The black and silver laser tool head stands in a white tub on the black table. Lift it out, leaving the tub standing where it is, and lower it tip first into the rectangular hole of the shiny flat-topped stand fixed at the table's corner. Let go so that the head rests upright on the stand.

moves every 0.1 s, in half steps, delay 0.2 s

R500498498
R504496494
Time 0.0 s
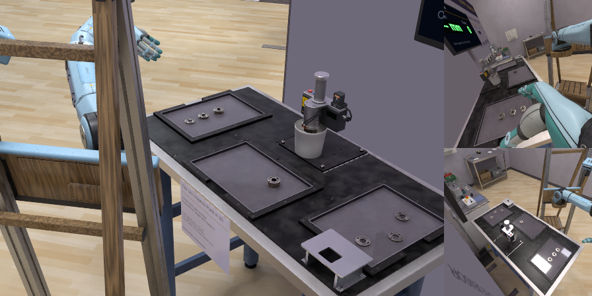C531 R445691762582557510514497401096t515488623i521606624m504606625r487607622l472604602e389674691

R513496487
R528492474t500501500i500499500m500499500r500499500l500499500
R544490459r500499500l500499500
R565486443t500503501i500498501m500497500r500498500l500499501
R584482429502500500500i500498501m500497500r500497500l500499501
R599478418
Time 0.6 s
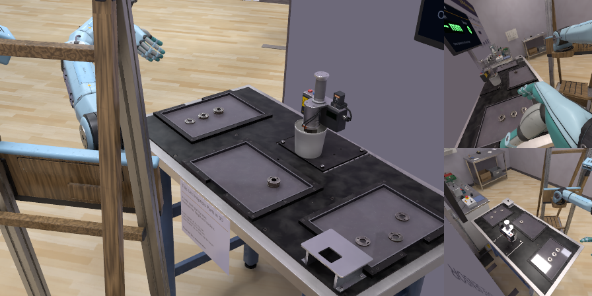C531 R449690759582557510514497401096t515489623i521604624m504606625r487606622l472603603e385673689

R608476409502502500500t500502500r500500499l500501499
R612478405t500502501r500499500l500499500
R614476403t500506501i500498500m500498500r500497500l500498501
R616478403t500501500i500501500l500501500
R614478403500502498500i500499500m500499500l500499501e504482498
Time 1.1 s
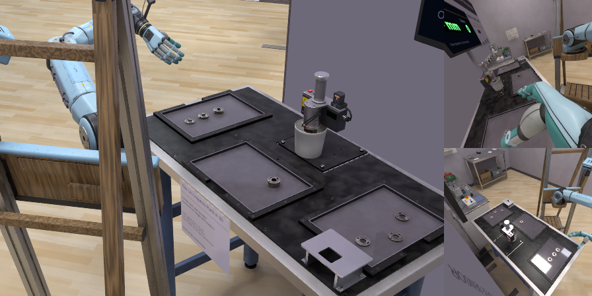C531 R471686742582557510514498401095t515493624i521602625m504603625r488603621l472602603e375667683

R614478405t500506501i500496501m500498500r500498500l500497502
R614476405502502498500t500501500i500498500l500501500
R616476405t500501500i500497500m500496500r500498500l500499500
R616478403t500504500i500498500m500498500r500497500l500497501
R616478403t500500499i500500499r500498500l500499501
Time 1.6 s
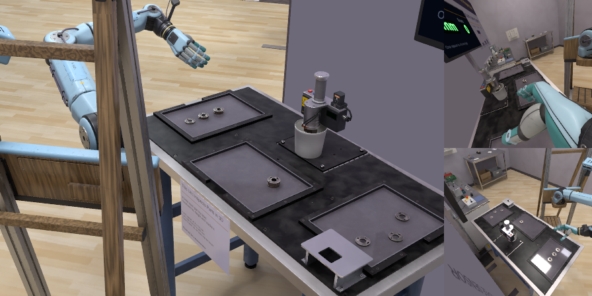C531 R495682724582556510513498401087t515497625i521599626m504600625r488599621l472601604e378662683

R614476403t500500499i500498499m500497500r500498500l500499500
R614476403t500502500i500499500m500498500r500498500
R614476403502502500500t500513501i500493501m500495500r500497500l500498501
R614478405t500502500i500497500m500497500l500501500
R616478405t500502500i500498500m500499500r500497500l500498501
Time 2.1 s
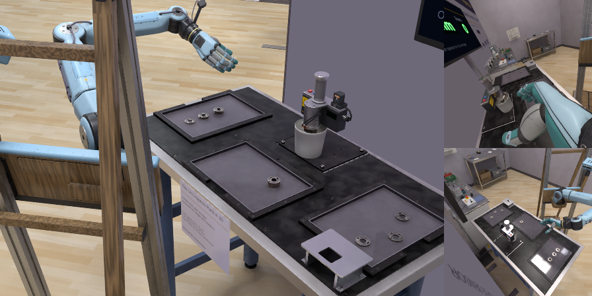C531 R519678705582556510513498401081t515500624i521596625m504596625r488595621l472596606e388655685

R616480405t500506500i500496500m500497500l500497501
R618482408t500499500i500501500m500499500r500499500l500501500
R619486416502502498500t500499500i500501500r500499500l500500501
R620494428t500496500i500500499m500499500r500499500l500498501
R613502445i500498500
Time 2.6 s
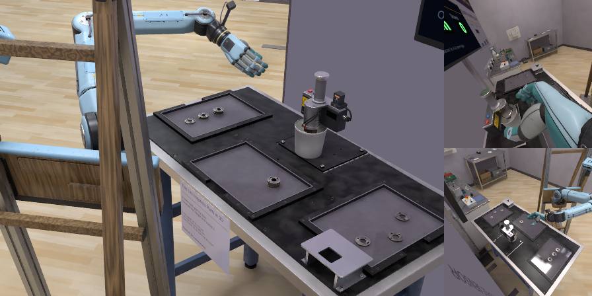C531 R541675688582557509512499401068t515508625i521590626m504592625r488592621l472594607e402649688

R599510462
R578512478m500499500
R555512489
R534508497
hold
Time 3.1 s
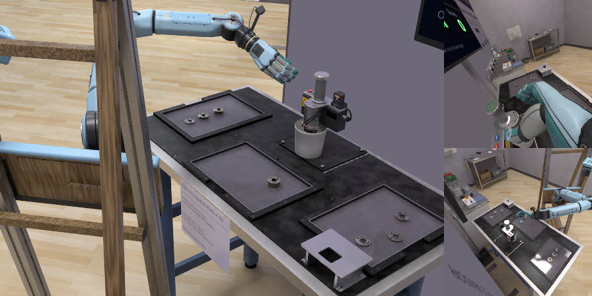C531 R563676678582556509511500401072t515504625i521590626m504591625r488591621l472592608e422648690

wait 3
R498498496
Rt500497500i500501500r500499500
R502500496t500498500l500499500
R510506497t500504500i500498500m500498500r500497500l500497501
R525516494t500499500i500499500r500498500l500499500
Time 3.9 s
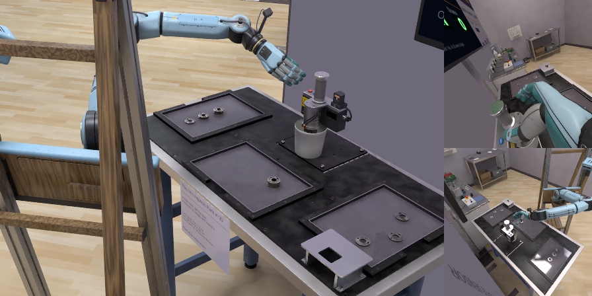C531 R568677678582556509511500401073t515502625i521591626m504590625r488591621l472592608e426649690

R541526491t500502499i500497500m500497500r500498500l500501500
R553532490t500502499i500496500m500495500r500496500l500499500
R563532493r500496500
R565524495t500505500i500496500m500495500r500495500l500497500
R564518497500502500500t500506500i500496500m500496500r500495500l499497500
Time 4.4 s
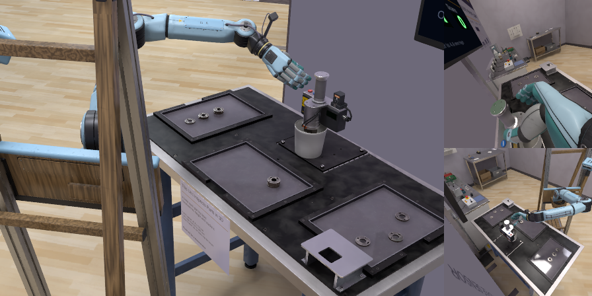C531 R574681677582556509511500401067t515505624i521587626m504587625r488588621l473588609e432651691

R556512499t500506500i500496500m500496500r500495500l499497500
R544506500t500505500i500496500m500497500l500497500
R528502500t500507500i500497500
Rt501515498i500492499m500496499
R504498498t500501500i500499500m500499500
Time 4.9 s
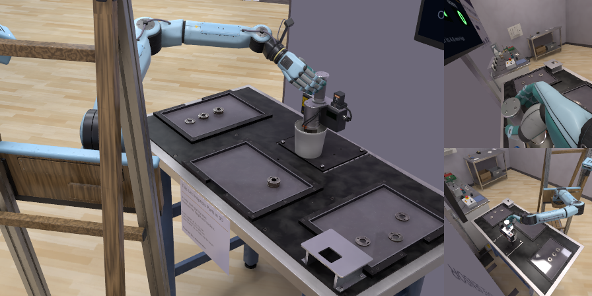C531 R587685677582556508510500401052t515513624i521581626m504580625r488580621l472582610e446655691

Rt499496500m500501500
Rt499493501
hold
hold
hold
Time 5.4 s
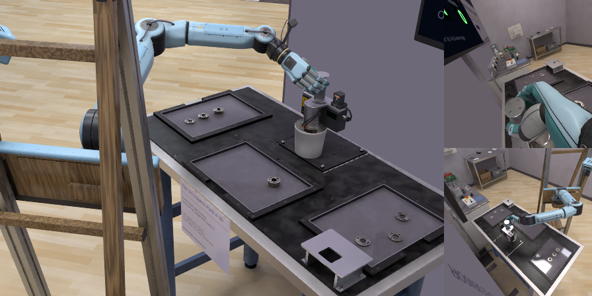C531 R589686677582556508510500401049t515515624i521579626m504579625r488580621l473582610e447656691

R496496498
R496494498
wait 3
Rt500502500i500498500m500499500r500499500
Rt500506500i500495500m500495500r500495500l500497500
Ri500495500
Rt500505500i500494500m500495500r500495500l500497500
Rt500504500i500494500m500495500r500495500l500497500
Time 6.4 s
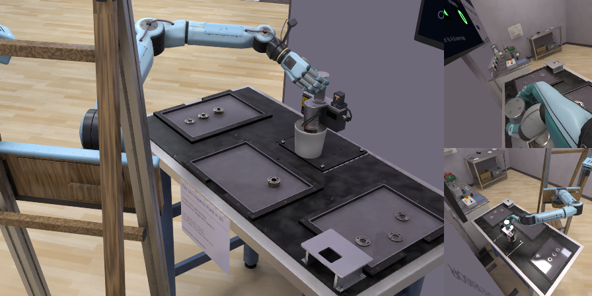C531 R588685677582556508510500401043t515518624i521576626m504577625r488577621l473580610e447655691

Rt500504500i500494500m500495500r500495500
Rt500504500i500494500m500495500r500495500l500497500
Rt500504500i500499500m499500500r500496500l500497500
Rt501510498i500494498m500498499r500494500l500495500
Rt502521494i500489496m500495498l500492500
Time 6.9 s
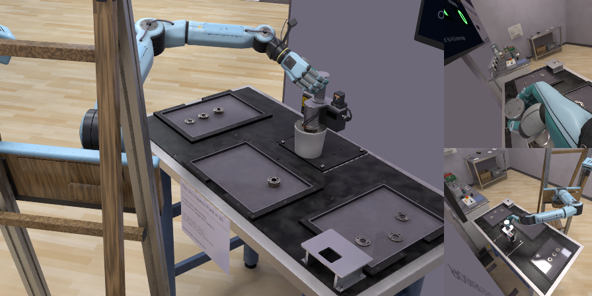C531 R588685677582556508510500401032t515523625i521568626m504570625r488569621l473576610e447655691

Rt503529490i500483495m500492497r500497499l500493500
Rr500496499
R496496498i499483495m500491497l500497500
hold
Rt502527490m501491498
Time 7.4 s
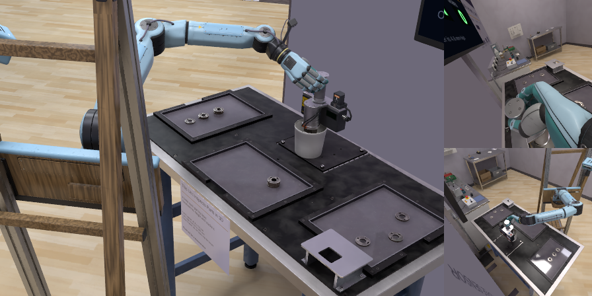C531 R588685677582556508510500401028t516526624i521567625m504570625r488567622l472566610e447655691

R498496498
hold
R498492498
R498486498
R498474498
R496460498502498498500
R496440496502498496500
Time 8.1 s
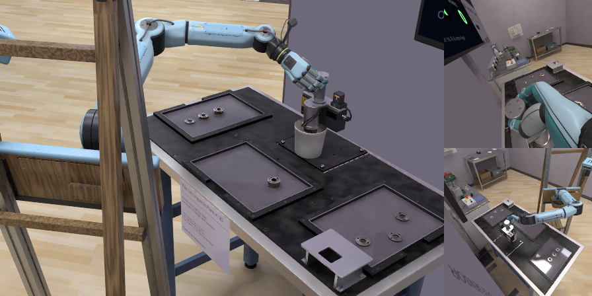C531 R588685677582556508510500401028t515525624i521567625m504570625r487566622l472565610e447655691

R494424496e495458486
R492414497502500496500t507529490i500486496r501494498e497460486
R492420497e497464486
R494432496502500496500t508529491m500492497e499470488
R494450498e499480492
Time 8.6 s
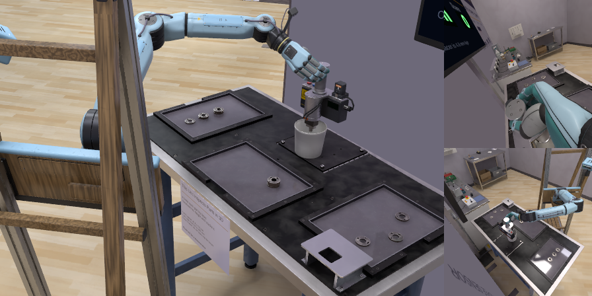C531 R588673677583555510511501401028t512525624i521566625m504570625r487567622l472565610e446648688

R496464498e500486494
Rt508529490r501496499e500494498
hold
hold
hold
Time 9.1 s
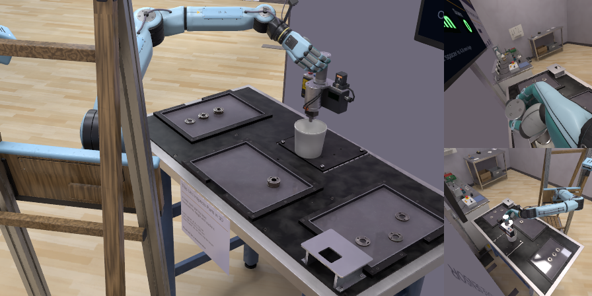C531 R588667677583554510511502401028t512524624i521566625m504569625r487567621l472565610e446646687

R493490489t509529490
R494488481
R493488465
R492488449500502498500
R490488431
